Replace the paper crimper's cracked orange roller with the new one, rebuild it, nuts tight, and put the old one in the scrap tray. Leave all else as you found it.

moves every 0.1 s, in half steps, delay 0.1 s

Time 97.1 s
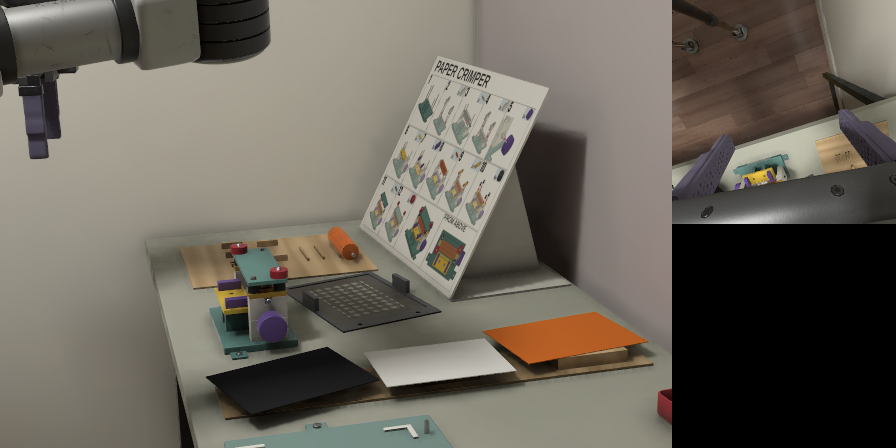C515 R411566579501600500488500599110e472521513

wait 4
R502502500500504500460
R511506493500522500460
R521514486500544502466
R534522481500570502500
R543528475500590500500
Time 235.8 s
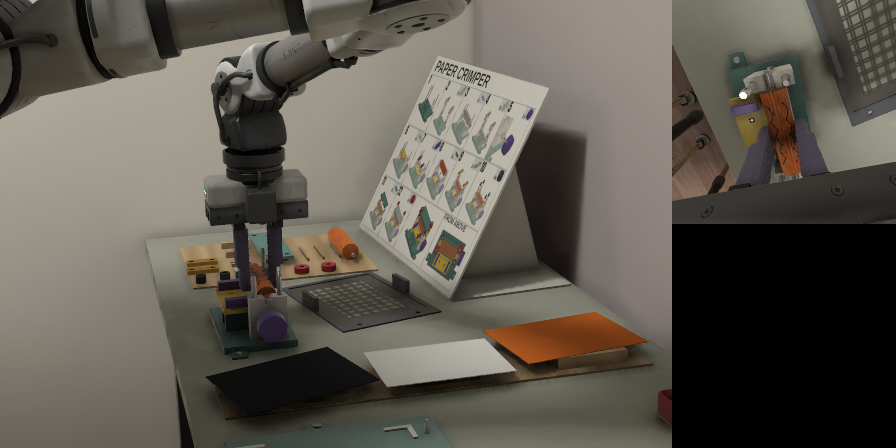C515 R474604557500600500597500523023e514512483

hold
R500480500
R500460500
R500438500
R501428498
R515436486
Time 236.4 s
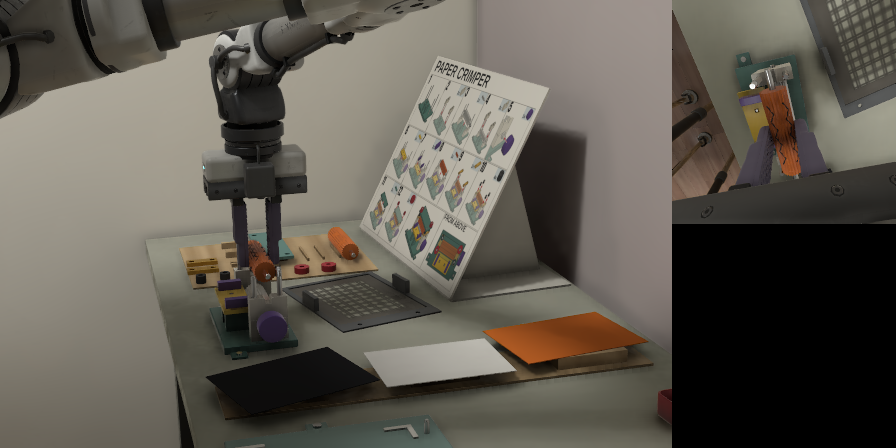C515 R475593557500600500597500523023e512505480

R534456473
R564478453
R589492436
R602500423
R607500417500498498500
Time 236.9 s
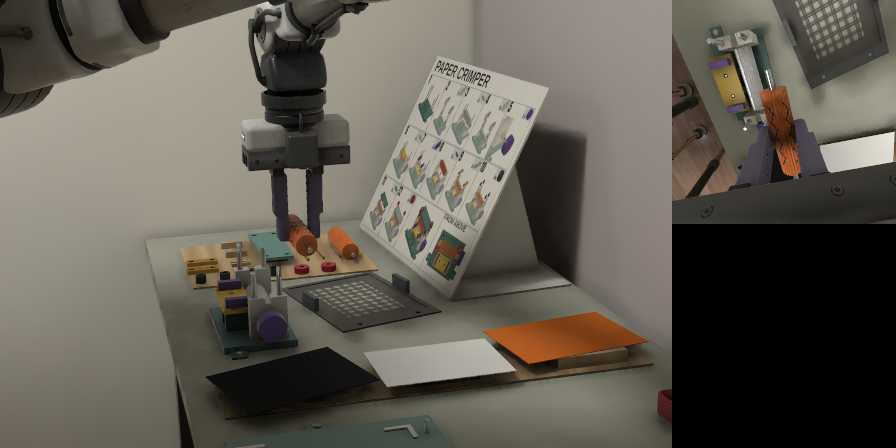C515 R492587544500600500597500523023e508502459

R611500416
R613500418501498496500
R613500418500500494500
R613500418502500491500
R611500418502498491500
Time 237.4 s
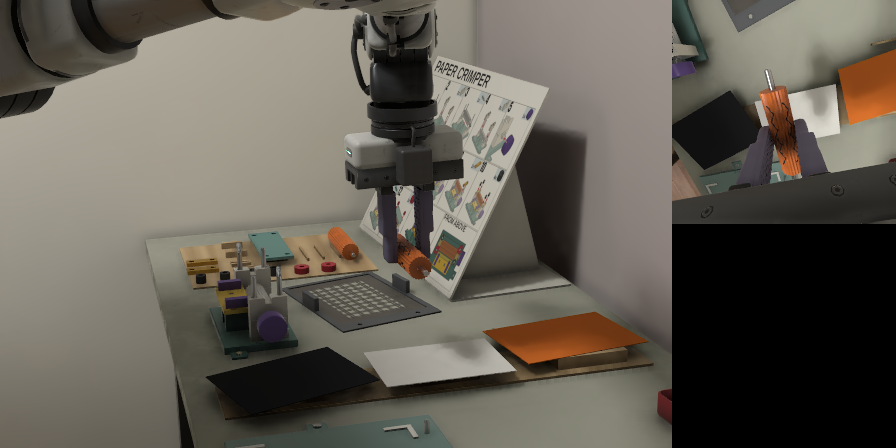C515 R521587522503600501597496524023e498503437

R613498418502498491500
R613498416502500491500
R613498416502500491500
R611500418502498491500
R612500420502498491500
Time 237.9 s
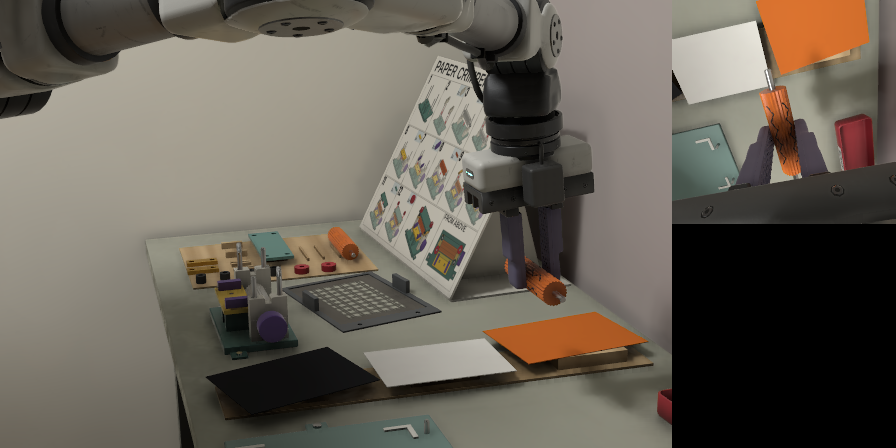C515 R550587500510599503596489526023e493507427

R613500418502500491500
R611500418502500491500
R603506424
R591516436
R569540454
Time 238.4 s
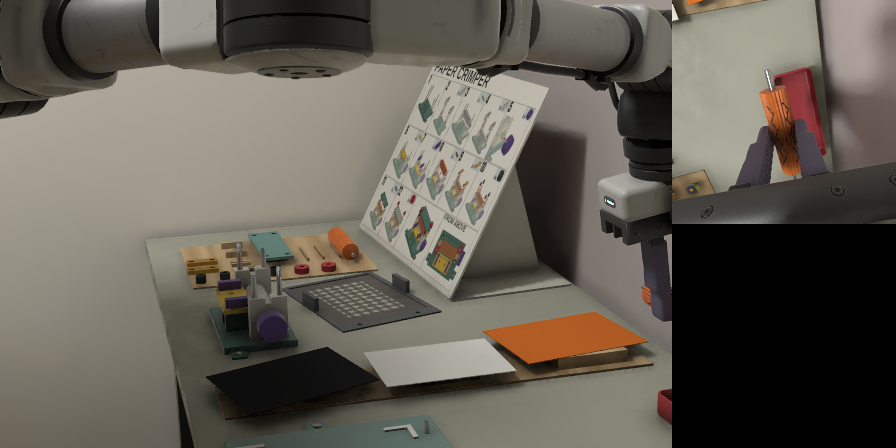C515 R577589479515599504595485526023e494514427

R544560470
R519560487
R506546499
R501526504
R500512502
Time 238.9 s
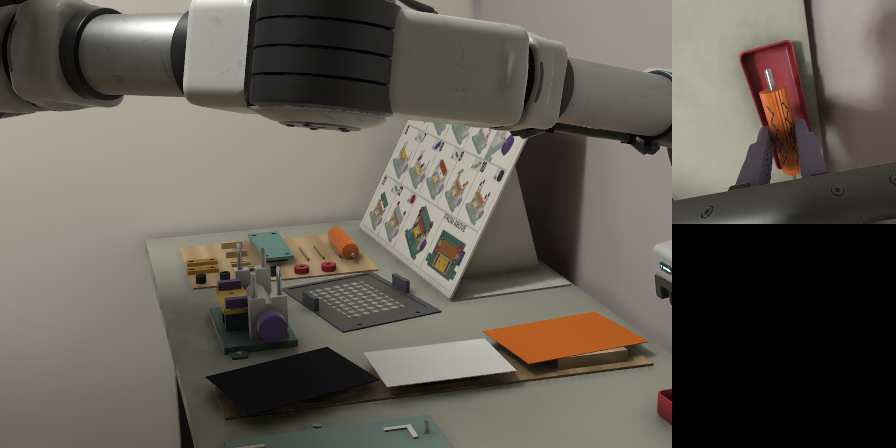C515 R583601475515599504595484526023e497522430

hold
hold
hold
R505516503
R509532504
R509548504
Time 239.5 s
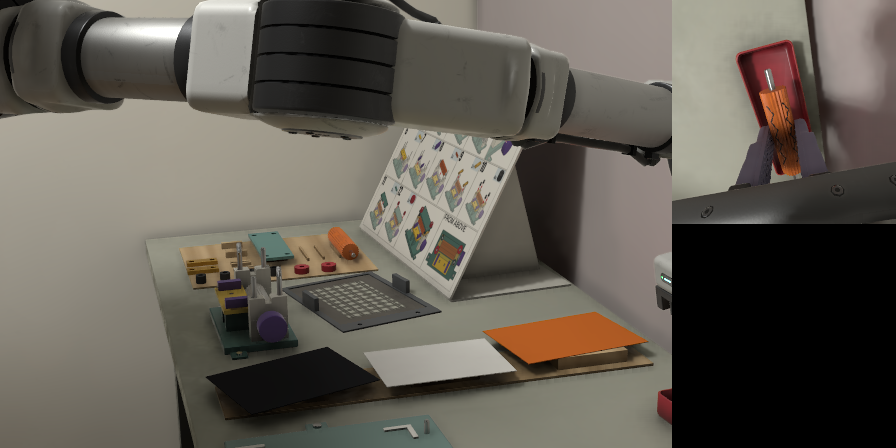C515 R584605476515599504595484526023e498525431

R504552501
R500544502
R500528500
R500512500
hold
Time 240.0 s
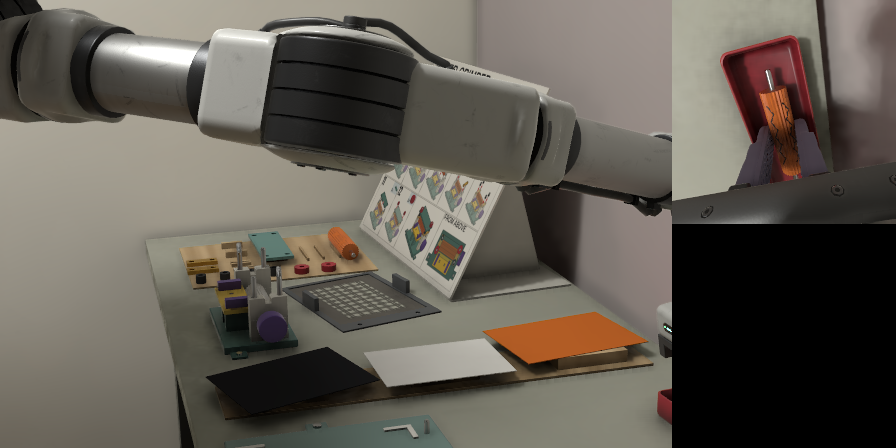C515 R585614476515599504595484526024e499530433

hold
R500502500500500500510
R500502500500500500507
hold
hold
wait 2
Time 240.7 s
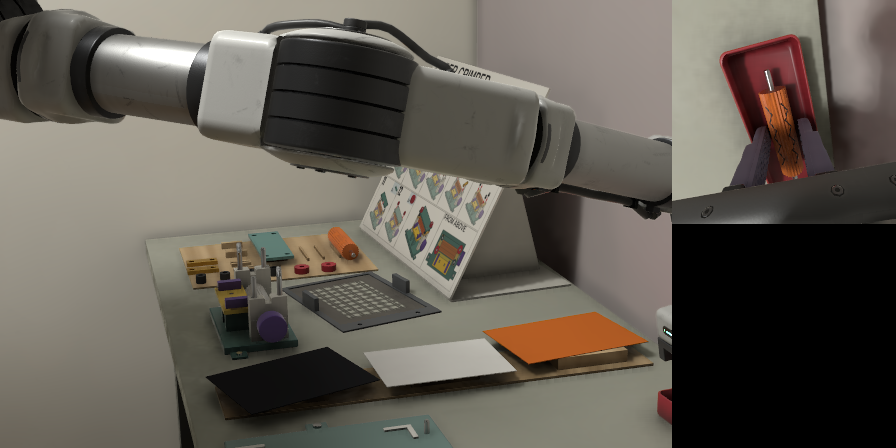C515 R585615476515599504595484526030e499530433

R500488500
R498472499
R496448499
R492430502
R483428515500500500505
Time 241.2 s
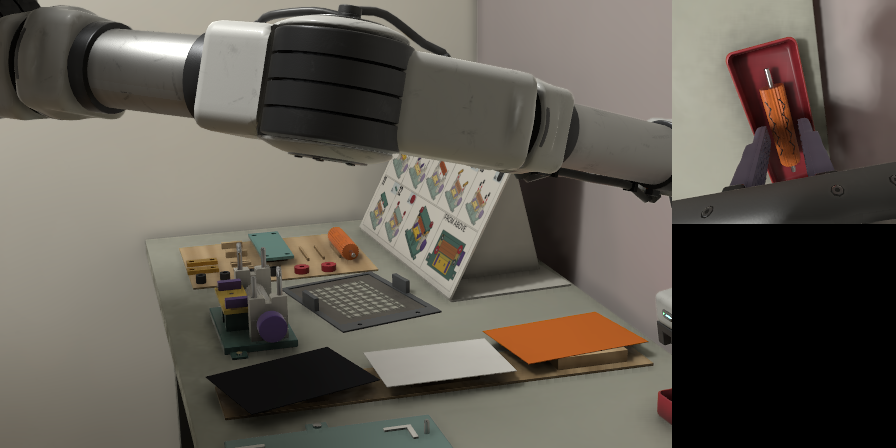C515 R584607476516599504595484526030e498525431

R467448533
R448470556
R431488577499500502500
R417498595499500504500
R412500601500500506500
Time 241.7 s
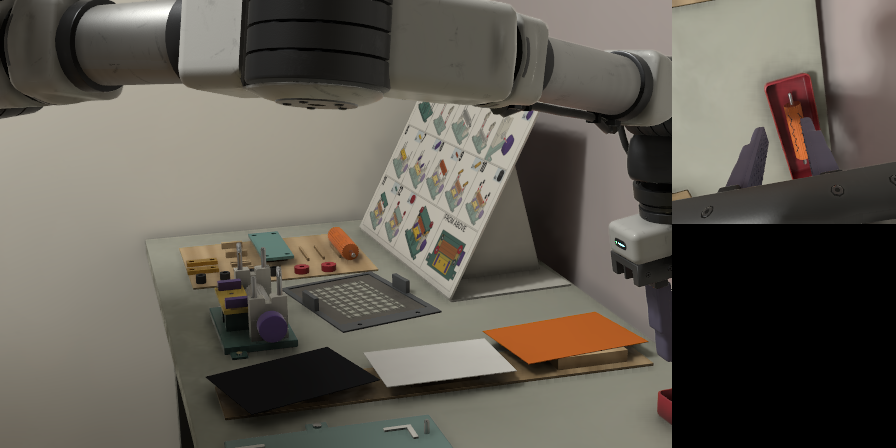C515 R574597487515599504595484526035e496518429

R410500601498500509500
R410500601498502509500
R409502604498502509500
R411502603498500509500
R413500603498500509500
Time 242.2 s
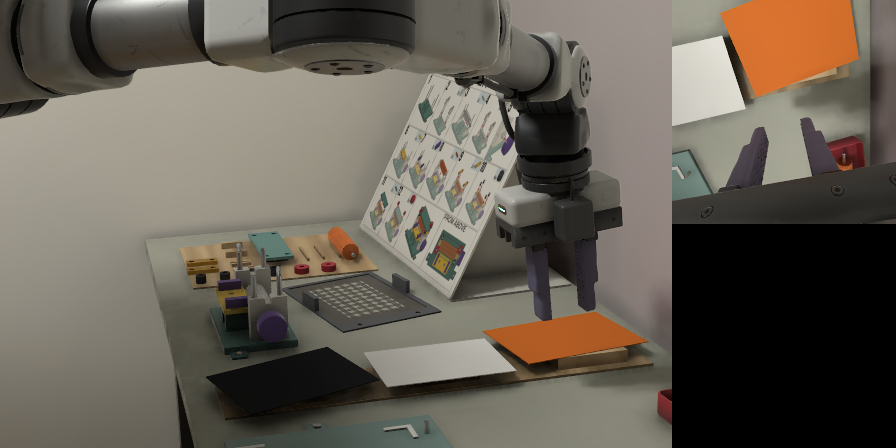C515 R548598516509600502596491525035e503513440

R415500606498500509500
R418502609498500509500
R423504612498500509500
R428504615500500506500
R433504618499500504500
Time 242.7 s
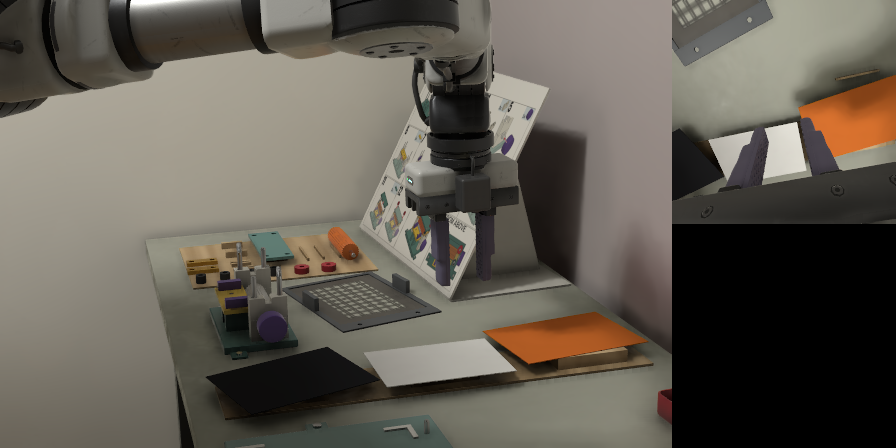C515 R527598544502600500597499525035e511514462

R437504619
R444506621
R451506624
R456506627
R458508628
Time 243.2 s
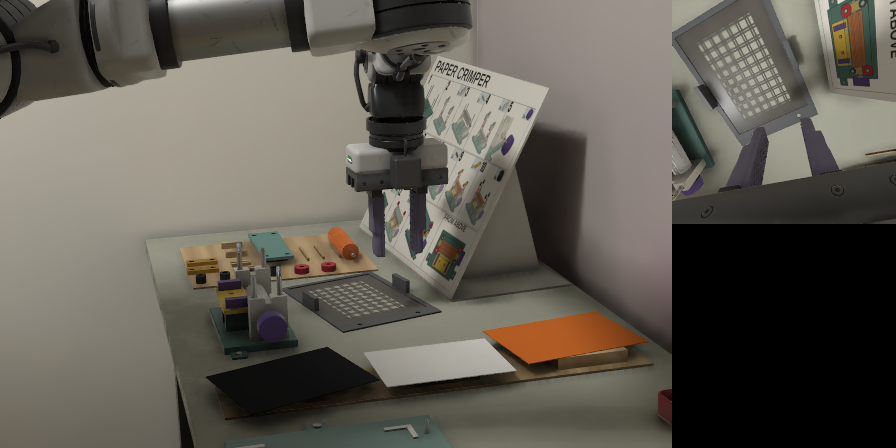C515 R513599576500600499597500525035e514518492

R461510630502502501500
R465510631
R467508630
R468508628
R471508621
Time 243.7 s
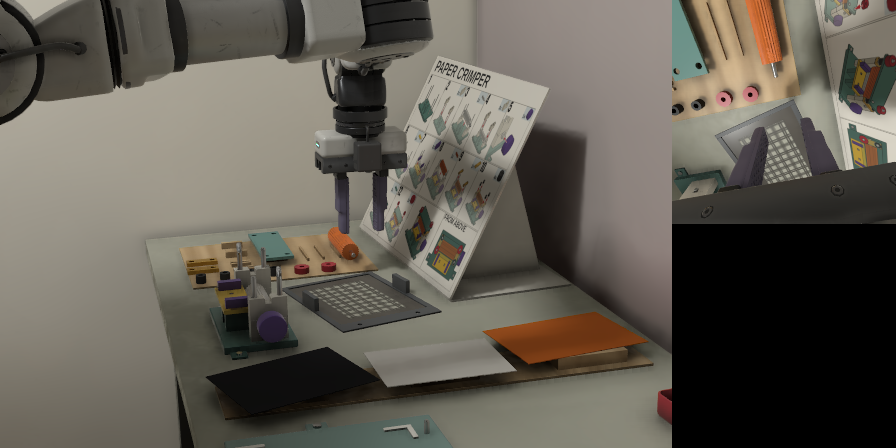C515 R503602610500600500597500524035e504524525

R476508599500498500500
R484506568
R495504538
R501500518
R500500506
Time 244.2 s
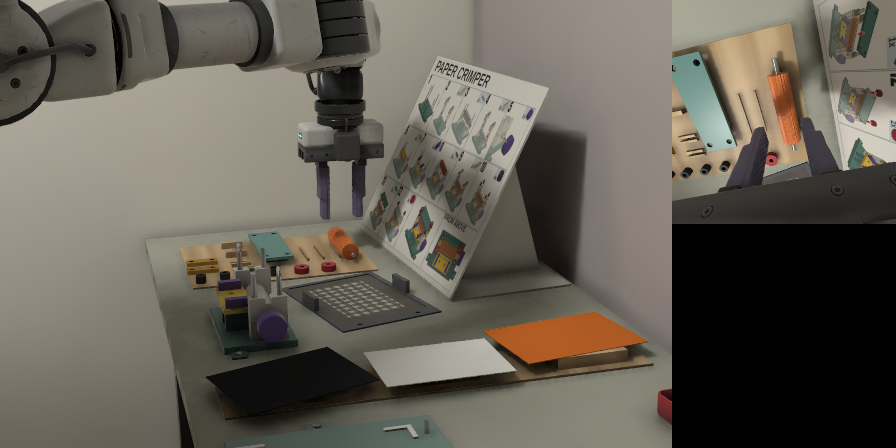C515 R499603629500600500597500525035e494528541

R500500502
hold
hold
hold
R502512500500502500500
R502526501
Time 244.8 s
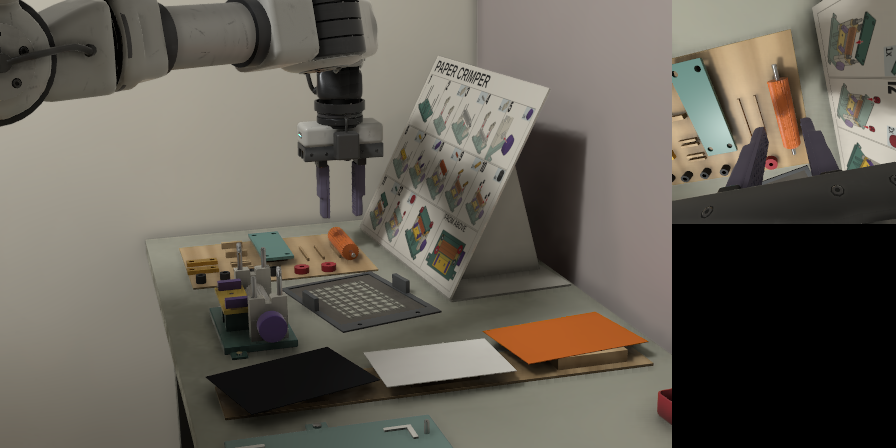C515 R499604630500600500597500524035e494528541

R500542502500502500500
R500548502
R500542500
R500530500
R500514500
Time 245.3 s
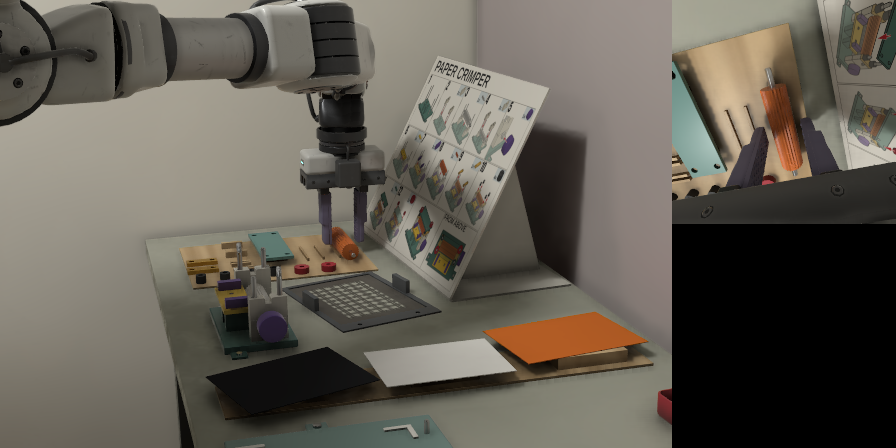C515 R499614630500600500597500524035e492534543

R500506500
hold
R500500500500502500484
hold
hold
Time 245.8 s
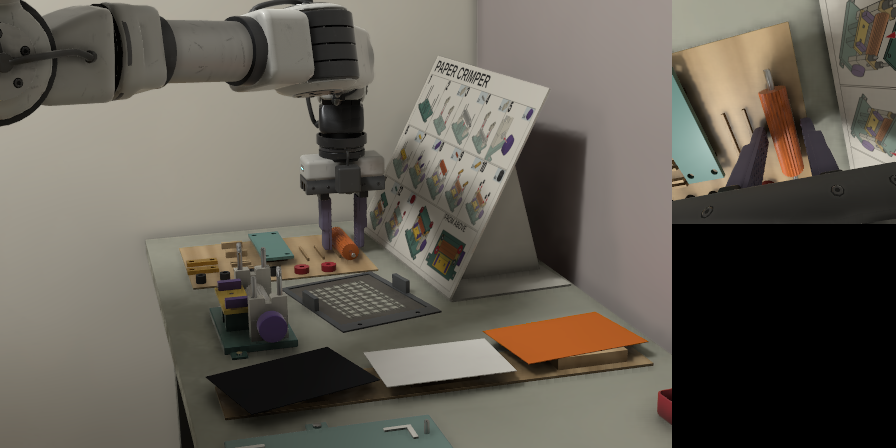C515 R499615630500600500597500523035e492534543

hold
hold
hold
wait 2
R500480500
R500456500
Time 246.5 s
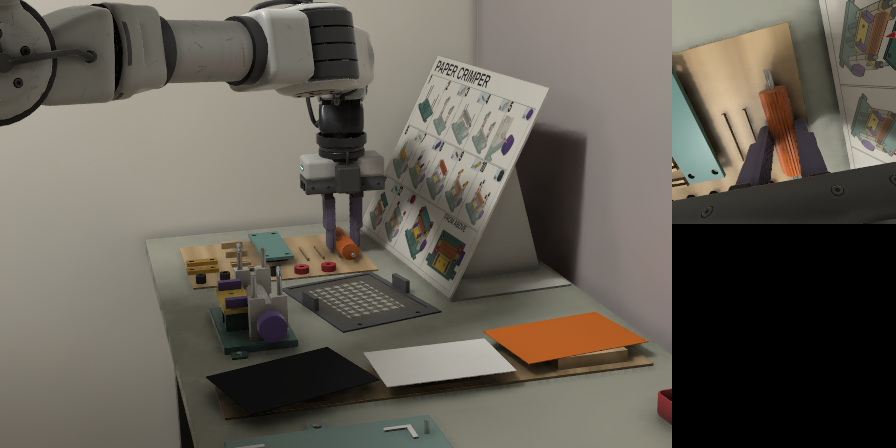C515 R499614630500600500597500523023e492534542

R500420498
R498396490
R491396471
R482416447
R473446416
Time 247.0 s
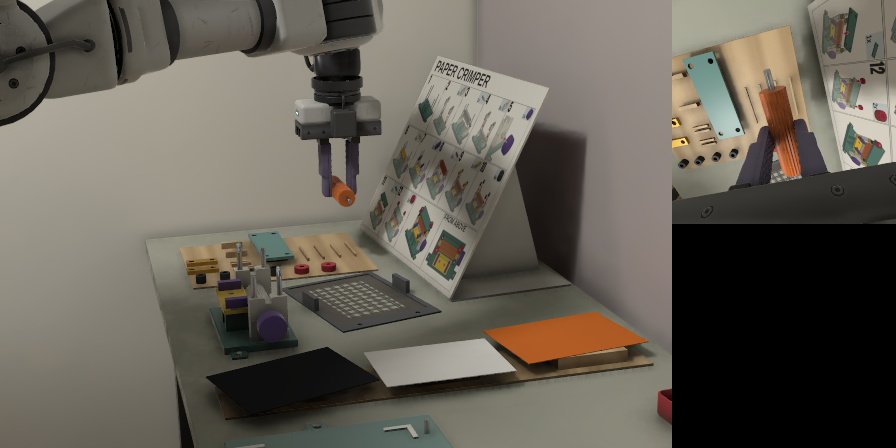C515 R497591625500600501597500523023e499520535

R464470390
R460488374
R456496369498500500500
R456500369
R456502367
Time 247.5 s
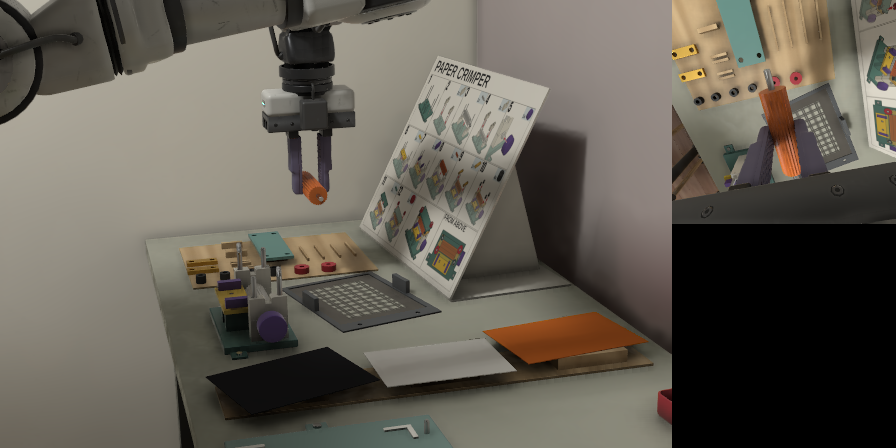C515 R487587593501600500597499523023e510511507

R456502367
R457502371500500500500
R460502382
R467510401
R476530432
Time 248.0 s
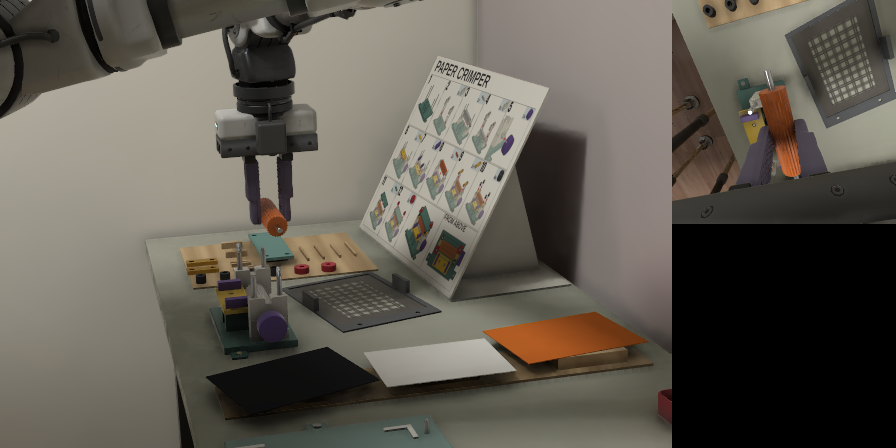C515 R476588562501600501597499523023e512506482

R486550462
R494556485
R499550496
R500528500
R500510500
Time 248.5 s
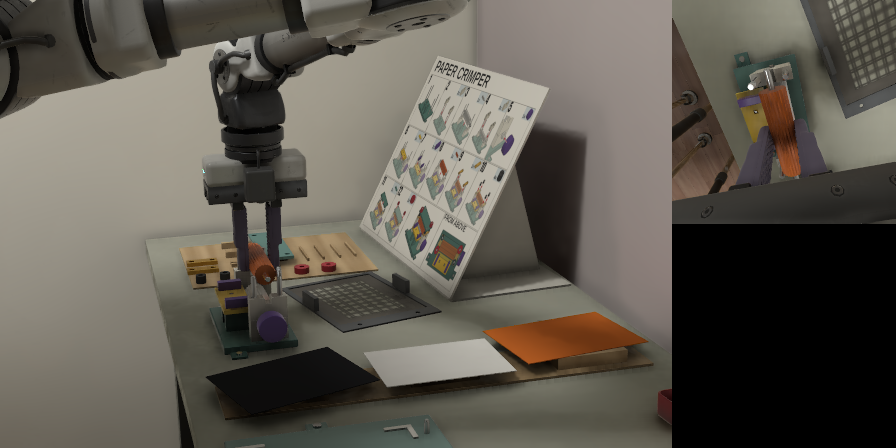C515 R474600557500600500597500523023e514512481

hold
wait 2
R500500500
R500502500500502500500
R500506500
R500510500
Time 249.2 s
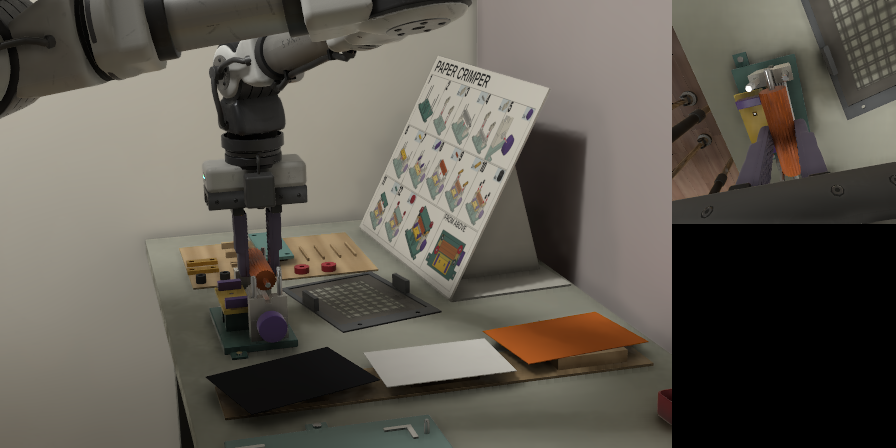C515 R474601557500600500598500522023e514512481

R500512500
R500510500
R500510500
R500510500
R500512500
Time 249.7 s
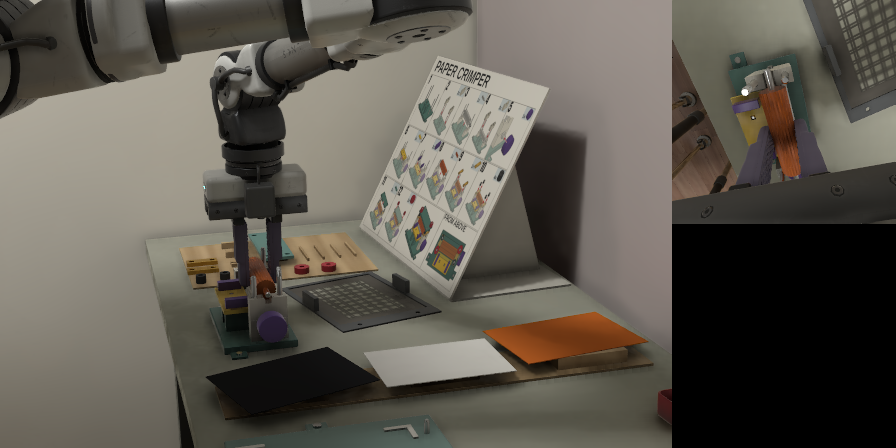C515 R474604557500600500598500522023e514514481

R500510500
R500506500
hold
hold
R500500500500500500512
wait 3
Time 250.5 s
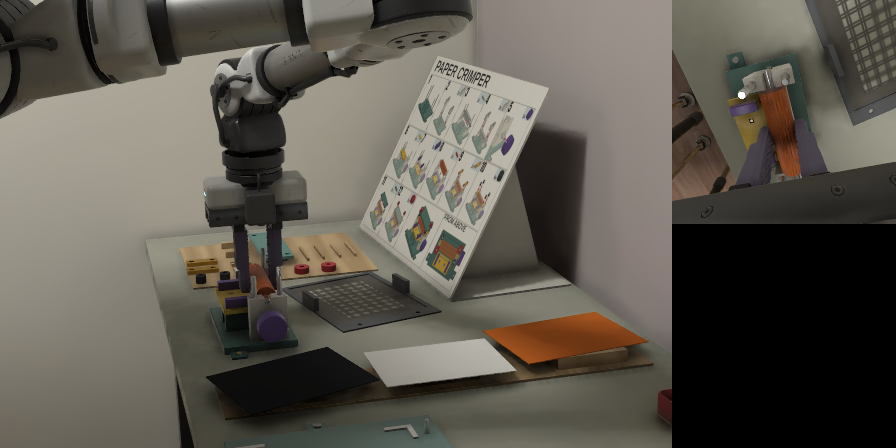C515 R474605557500600500598500522024e514515482

hold
hold
R500492500
R500474500
R500454500
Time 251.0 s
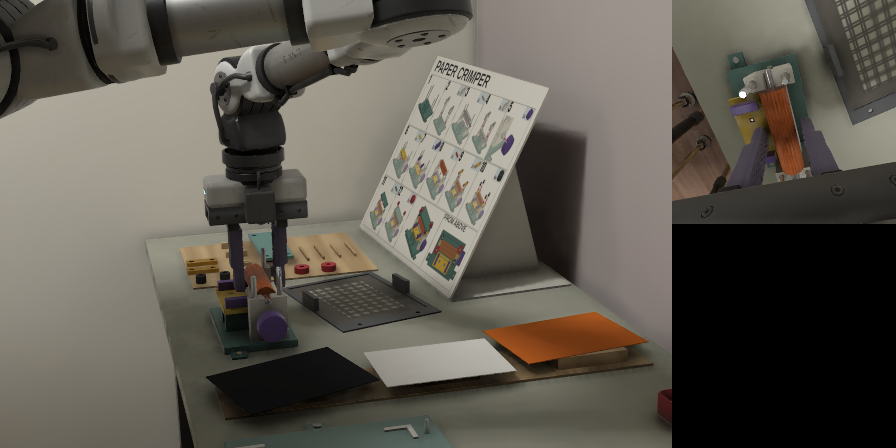C515 R474603557500600500598500522035e514514481

R500436502
R495438512500500500515
R487458528
R474480554
R463492584
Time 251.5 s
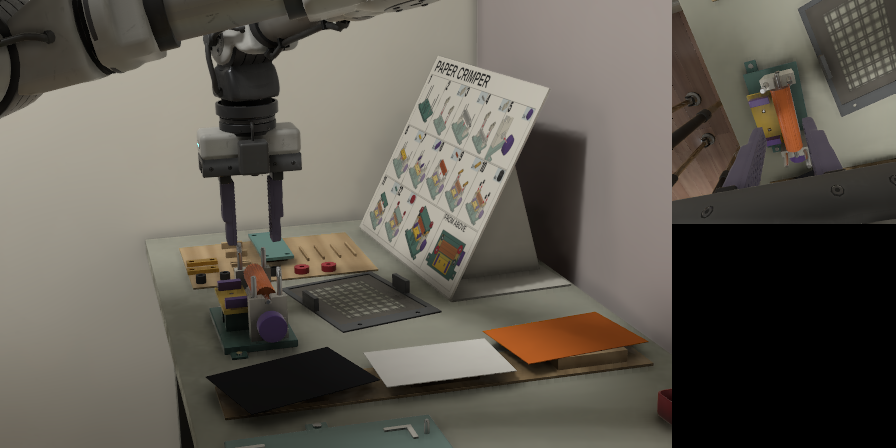C515 R472591563500600500598499522050e513507486

R454498604498498500500
R449502616
R446502619
R446500619
R450508614
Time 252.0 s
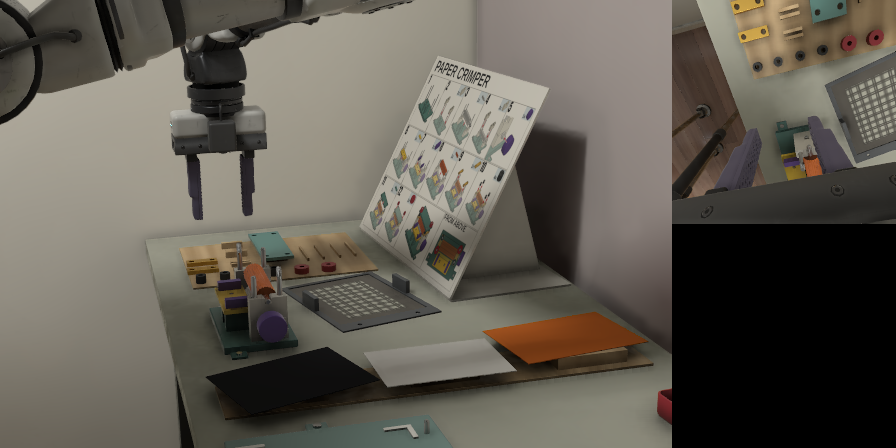C515 R460591589500600499597500523050e508510512

R457524600502498501500
R468548576
R480572551
R488574528
R497558511
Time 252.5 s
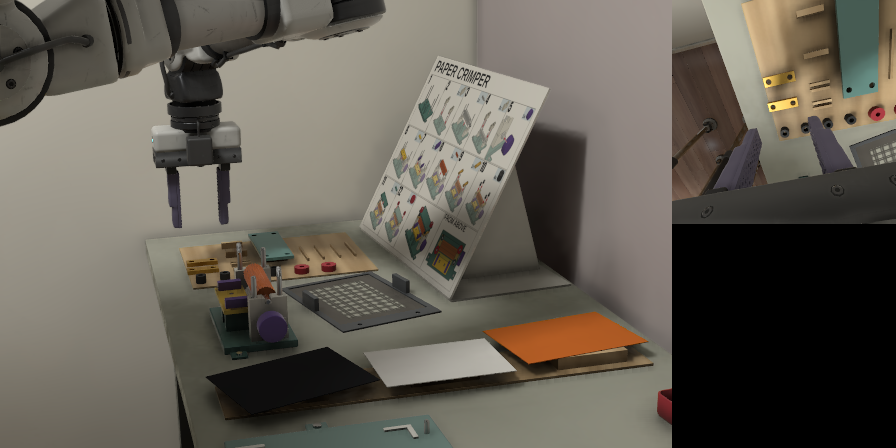C515 R451603610500600500597500524050e497521536

R500536502
R502518500
R502508500
hold
hold
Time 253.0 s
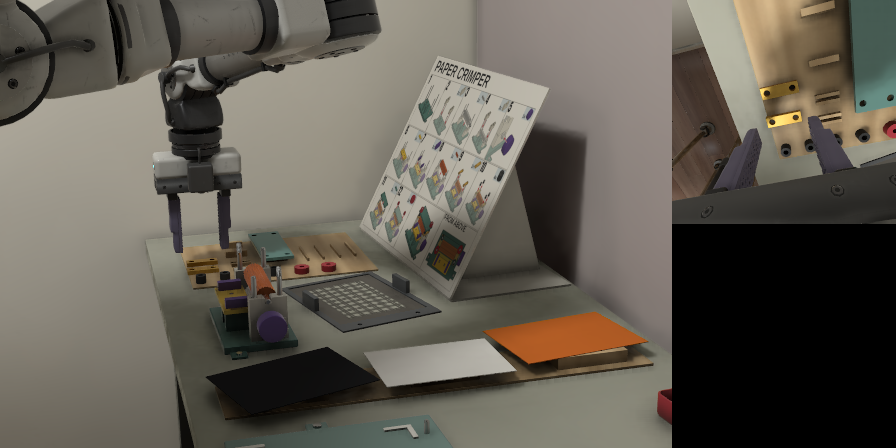C515 R452609610500600500597500524050e497524537

hold
R498516499
R498532499
R500538500
R500530502500502500500
R500520500
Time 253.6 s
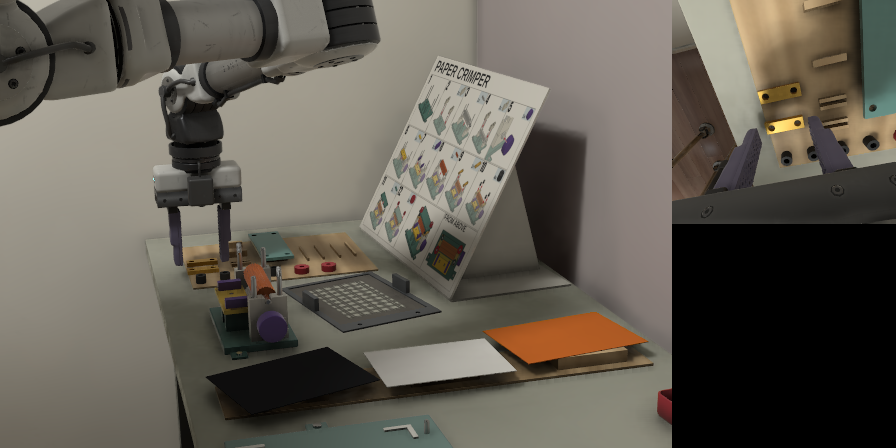C515 R451614610500600500597500524050e497527538

hold
hold
R500498500500500500486
hold
hold
hold
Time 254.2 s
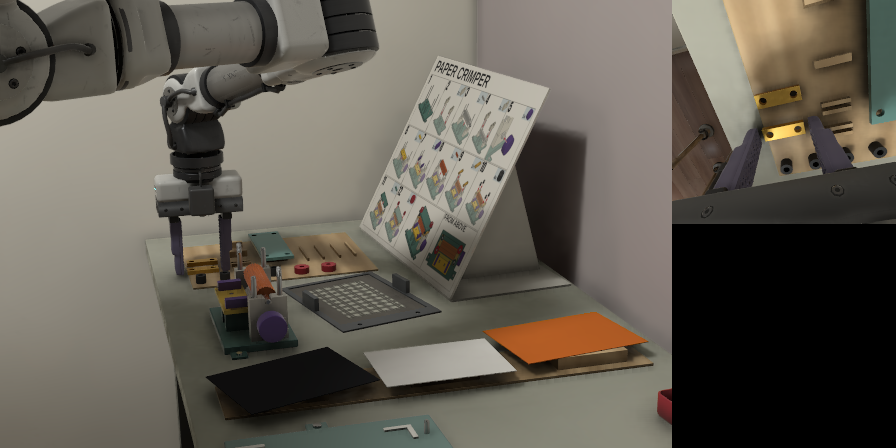C515 R451616610500600500597500523049e497528538

hold
hold
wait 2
R500482500
R500458500
R501424498
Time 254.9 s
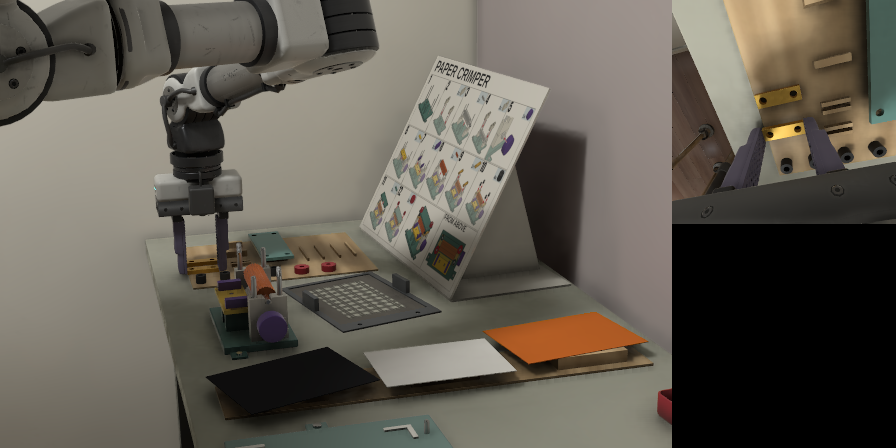C515 R451614610500600500597500523042e497525537

R504400491
R510398475
R519414454
R532444424
R540468399
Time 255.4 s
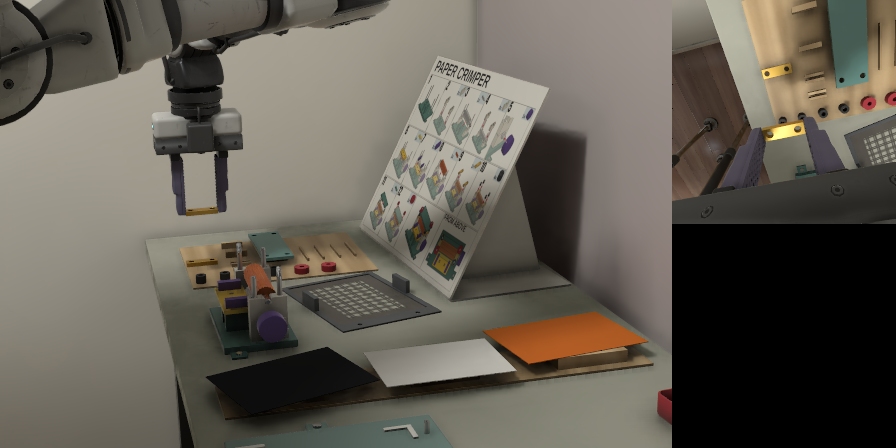C515 R454591603500600501597500523042e503512526

R547488383
R550498378
R551502376
R550502374500500498500
R550500374
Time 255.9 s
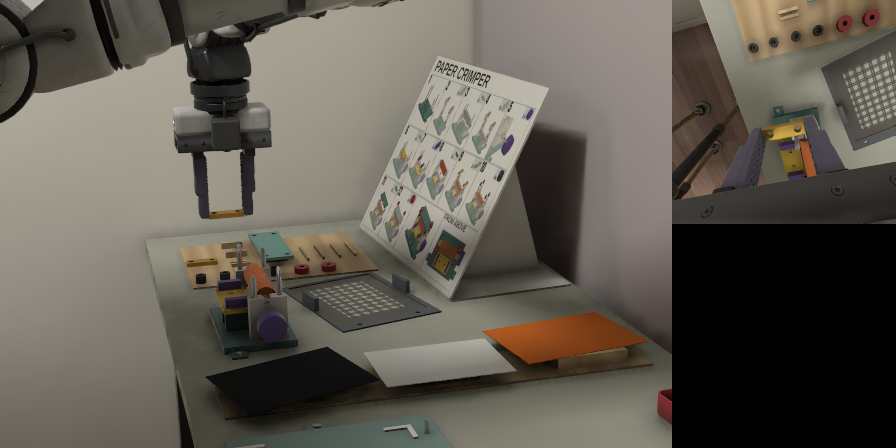C515 R465589576500600500597500523042e511508501

R550500378
R541504395
R533508417
R520518449
R511526477
